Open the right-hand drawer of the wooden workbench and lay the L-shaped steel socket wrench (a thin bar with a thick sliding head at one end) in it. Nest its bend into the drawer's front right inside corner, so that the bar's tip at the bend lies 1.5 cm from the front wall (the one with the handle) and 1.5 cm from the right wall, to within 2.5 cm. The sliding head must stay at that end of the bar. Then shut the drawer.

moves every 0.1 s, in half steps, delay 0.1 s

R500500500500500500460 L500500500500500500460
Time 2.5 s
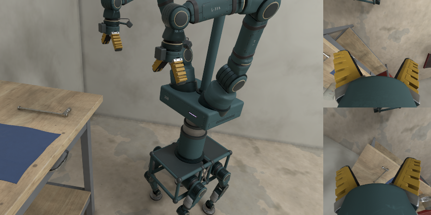C528 R451575522500600500562500421087e502510587 L515573438500600500562499421087e590511473

R494506495500502500460 L490510499502498504460
R485514488500506502460 L476528497505494509460
R472526477500510504500 L458550495510490515500
R461534469500514504460 L442566493514486522466
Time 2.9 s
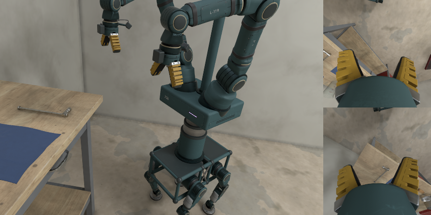C528 R449577520499600500559500419074e500511586 L512577437496600502564504423070e589511472

R454540462498518504500 L432576492515484526500
R448544460497520506500 L428584492515482528500
R448548458497520508500 L426584492515482530500
R448548458499520508500 L428582492515482530500
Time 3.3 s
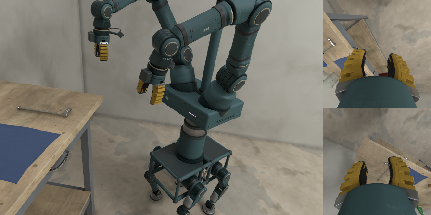C528 R439586512496600499548501412045e493515578 L498593436478597511570524432047e581515466

R448546458499522506500 L428582492515482530500
R447548456497522506500 L426584492517482530500
R447548456497520508500 L426584492517482530500
R447548458497520508500 L428584492515480530500
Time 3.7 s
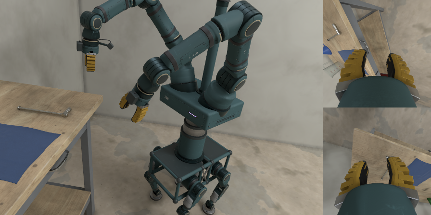C528 R428596503492600499534502406044e485521567 L483611434457588518570545445047e572524456

R447548456497520508500 L428584492515480530500
R447548458497520506500 L426584492515482530500
R447548456497520506500 L426584492517482530500
R447548458499522506500 L426584492517482530500
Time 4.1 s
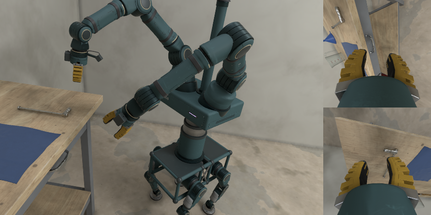C528 R417606494487599499520502402044e478530556 L468628433437575520565565460047e565539443

R448548458499522508500 L428582492515482530500
R448548458497520508500 L426582493515482530500
R447548458497520508500 L426584493516482532500
R447548458497520506500 L426582492517482530500
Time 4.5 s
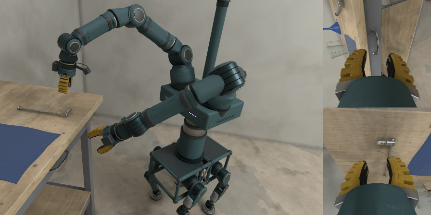C528 R406616485483598501505501400044e472543544 L452645431421559519554581477047e562566429

R452544460499518506500 L431580490515482530500
R458538467499516506500 L432574492513482528500
R465530472499514506500 L445564492511484523500
R476522479498510504500 L460546493508488517500
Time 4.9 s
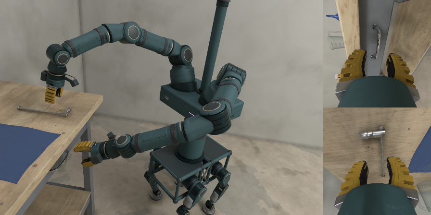C528 R396624477479598503492501400044e468560533 L438662430410541514540591492047e559602426

R487512490 L478526497505494511500
R494504497500502502500 L490510499
hold
L500500500500500502500
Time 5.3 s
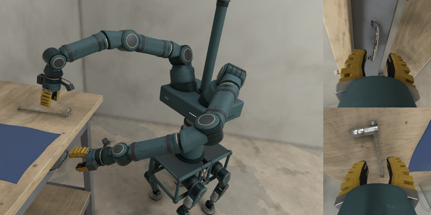C528 R394627475478597503488500401044e467568530 L434666429407535511535594496047e557617430

hold
L500500500500500500490
R496514500 L486502500
R490536501500500502500 L464508502
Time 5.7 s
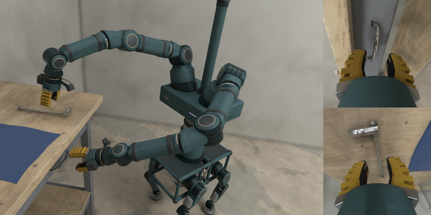C528 R394627475477597503488500401044e467568530 L434667429407534511534594496047e558618430

R484556502 L445514506
R482560502500500502500 L439516505
R486554500 L445516506
R490544501 L455516505
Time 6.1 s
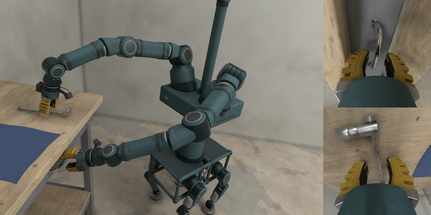C528 R391638476476597503488500401044e466575529 L423669429407534512534594496038e547619436

R494530501 L471512505
L488506503
R496516500500500500497
R496516502500500500490 L498502498500500500462
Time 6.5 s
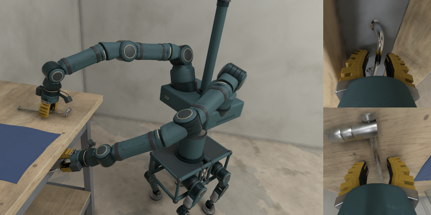C528 R390641476476597503488500401044e465580528 L418671430407534511534594496038e539621442

hold
hold
R496516500500500500490
R496516500500500500490
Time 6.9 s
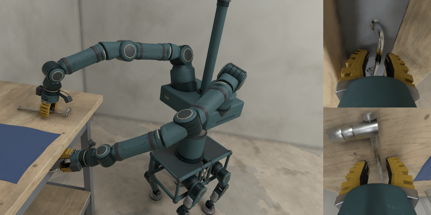C528 R390641476476597503488500401038e465580528 L418671430407534511534594496036e539621442

R496516498500500500467
hold
hold
hold
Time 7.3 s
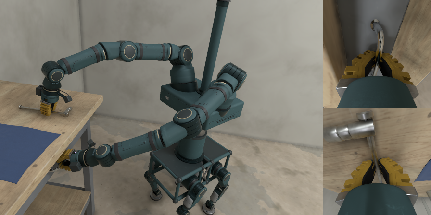C528 R390641476476597503488501401007e465581528 L418671430407534511534594496000e539621442

hold
hold
hold
hold
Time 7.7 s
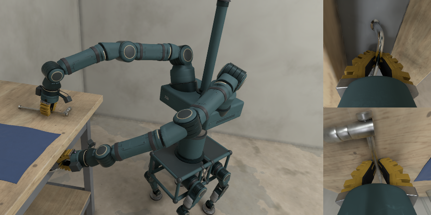C528 R390641476476597503488500401007e465581528 L418671430407534511534594496000e539621442

hold
L498502498
L498504496
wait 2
R504492496 L519504494
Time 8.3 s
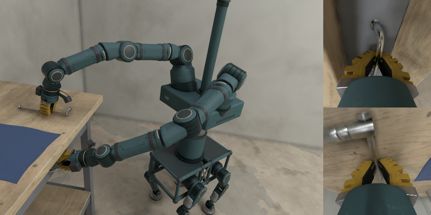C528 R390641476476597503488500401007e465581528 L418671430407534512534594496000e539621443

R511468495500498500500 L539504492
R525436495498494500500 L572504488
R536416498498488500500 L601504483
R549432498496478496500 L619504482
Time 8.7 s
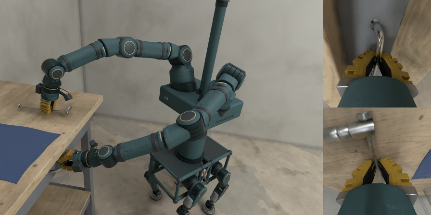C528 R391636476476597502489500401007e466573529 L423671430407534512534594496000e545621438

R553468496497468494500 L617504481
R553490498497464492500 L615504483
R557492498495462491500 L619504482
R557492496495462491500e498462538 L621504482
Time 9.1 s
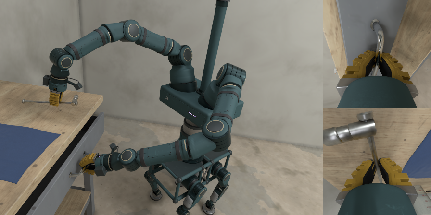C528 R401627475480598496510498401006e469557535 L445671427407534512534594496000e569621427

R555494498495462491500 L615504483
R551498498497464492500 L601504483
R553496496495462491500 L588504486
R555496496495462493500 L570504488
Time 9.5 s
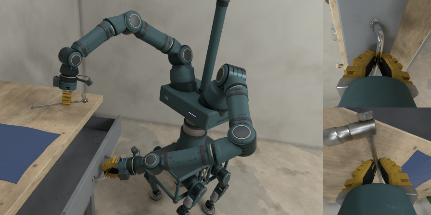C528 R413627475488599488536493407006e469549542 L467671424407534512534594495000e590621423

R553496498495462491500 L550504490
R553496498497462492500 L529504491
R553496498497464492500 L517504494500498500522
R555496496495462493500
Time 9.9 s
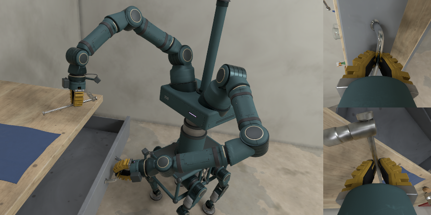C528 R424626474498598482560487421006e468546547 L476671423407534512534594496000e599620423

R553496498495462491500
R553496498497462492500
R553496498497462492500
R553498498495464491500
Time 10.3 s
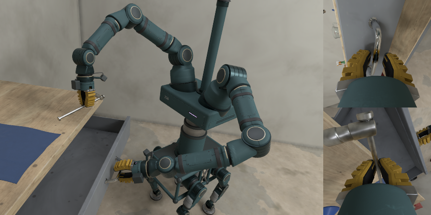C528 R435626474508598480578481441006e468544551 L478671423407534511534594496030e600621423

R553500498495464491500
R557518498495464493500
R563540499497464494500
R559562499499474494500
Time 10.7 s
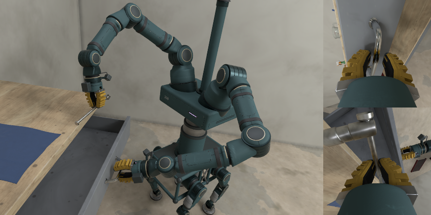C528 R446627473519596480590475464006e467544553 L478671423407534511534594496030e600621423

R547574497498486496500
R532568500498494498500
R518546500500498500500
R508524501 L500500500
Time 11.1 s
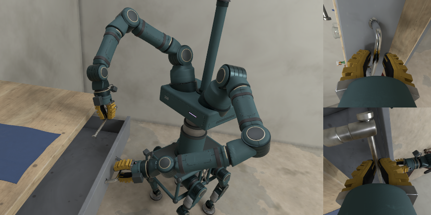C528 R456641473524595481593472477006e464550551 L477671423407534511534594496030e600621423

hold
R500498500
hold
hold
hold
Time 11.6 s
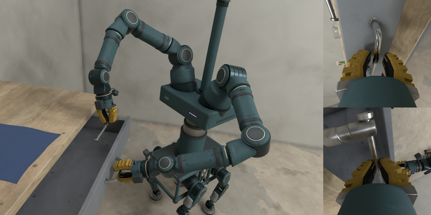C528 R457644473524595482593472477006e464551550 L477671423407534511534594496030e600621423

hold
L502498502
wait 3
R502518502
R504540504
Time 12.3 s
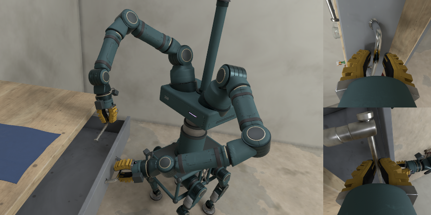C528 R457644473524595482593472477006e464551550 L478671423407534511534594496030e600621423

R503564506
R503576508
R505582509
R507580509e483552488
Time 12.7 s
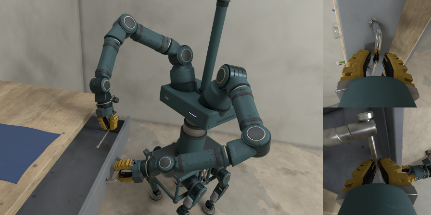C528 R458656474524595482593472477006e462557547 L478671423407534511534594496030e600621423

R505570509e485548488
R505554507
R506542505
R508536503
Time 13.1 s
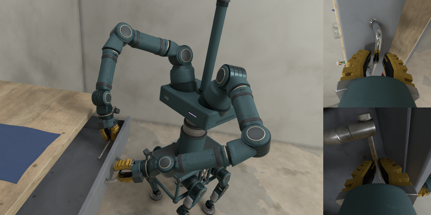C528 R459671475524595482593472477006e459566545 L478671423407534511534594496030e600621423

R506532503
R504526502
R504516502 L500500500
R502506502
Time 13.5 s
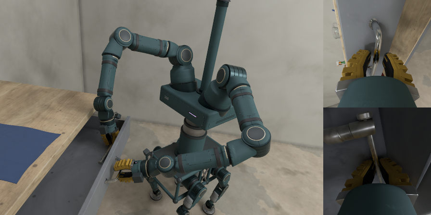C528 R460678476524595481593472477006e459571543 L478671423407534511534594496030e600621423

hold
hold
R500504502500500498514
hold
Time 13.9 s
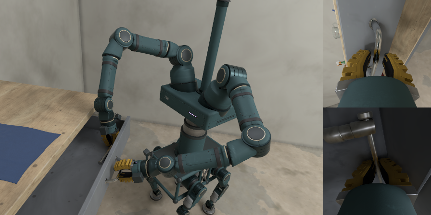C528 R460678476523595481593473477006e459571542 L478671423407534511534594496030e600621423

hold
hold
hold
hold
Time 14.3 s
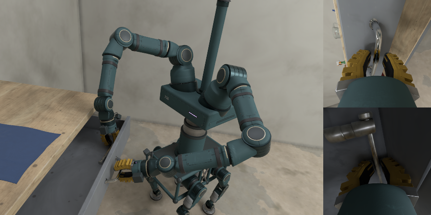C528 R460678476523595482593473477019e459570543 L478671423407534511534594496030e600621423

R498496502
R492476503
R488448501500500500537
R484424500502500504500
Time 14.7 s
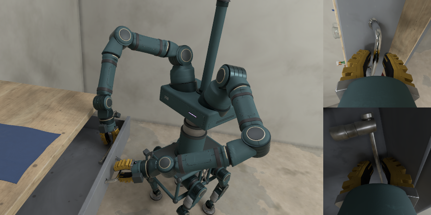C528 R459675476524595482593472477022e459569544 L478671423407534511534594496030e600621423

R482408498501500508500
R482398498503498510500
R482392498503498512500
R484398498503500512500
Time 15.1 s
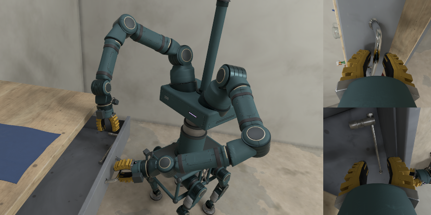C528 R456655476518597483595479477057e463556547 L478671423407534511534594496030e600621423

R486416498503500510500
R488436499503500506500
R492464499502500504500
R496484500
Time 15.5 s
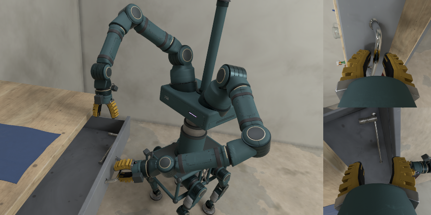C528 R453639476511598485596485477060e468544550 L478671423407534511534594496030e600621423

hold
hold
hold
L482500502
L461500506
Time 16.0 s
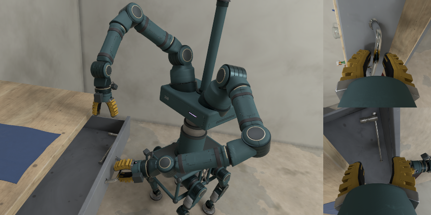C528 R453638476511598485596486477060e469543550 L477671423407534511534594496030e600621423

L439500507
L422500509
L398498512
L386498513500500498500
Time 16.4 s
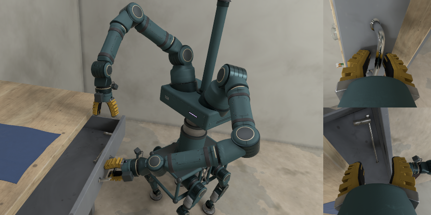C528 R453637476510598485596486477060e469543550 L466672424406533511533594496030e591622424

L382498515
L386496513
L386496513
L388498513
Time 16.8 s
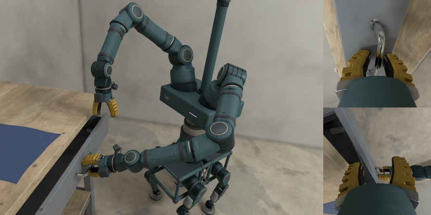C528 R453638476511598485596486477060e469543550 L443672427407534511533594496030e569623427

L398498512
L412496510
L433496506
L447496506
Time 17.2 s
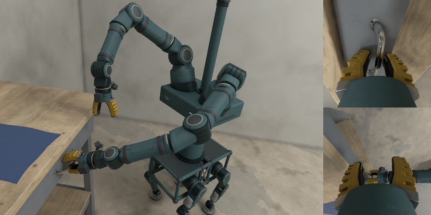C528 R453638476511598485596486477060e469543550 L424672429407534511534594496030e548622436

L457498503
L464498502
L468498502
L476500501
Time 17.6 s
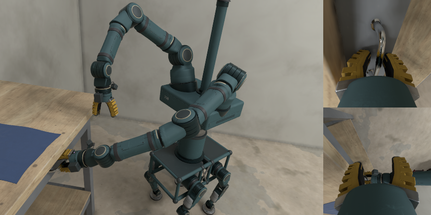C528 R453638476511598485596486477060e469543550 L416671430407534511534594496030e538622443

L498500498
hold
L500500502500500500500
hold
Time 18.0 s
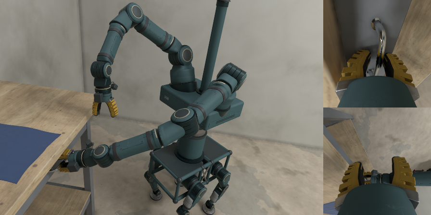C528 R453638476511598485596486477060e469543550 L416671430407534511534594496030e537621444

hold
L524500499
L551498496500500500529
L582492487
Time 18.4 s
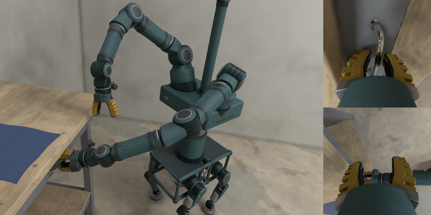C528 R453638476511598485596486477060e469543550 L419671430407534511534594496030e539621442

L598486489
L602476488
L596470489
L578472491
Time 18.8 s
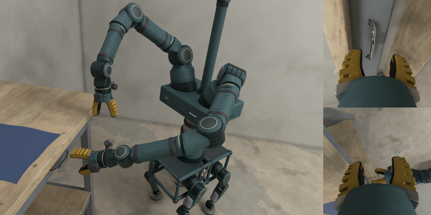C528 R453638476511598485596486477060e469543550 L439667428406534511534594496060e560620430

L553482494
L525492497
hold
hold
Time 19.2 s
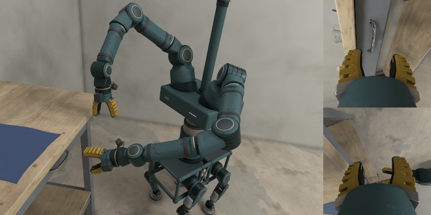C528 R453638476511598485596486477060e469543550 L448664427407534511534594496060e572616424

hold
L500500500
hold
hold
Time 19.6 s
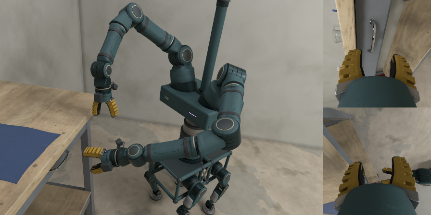C528 R453638476511598485596486477060e469543550 L448664427407534511534594496060e572616424

hold
hold
hold
hold
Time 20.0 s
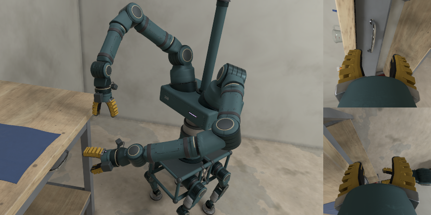C528 R453638476511598485596486477060e469543550 L448664427407534511534594496060e572616424

done
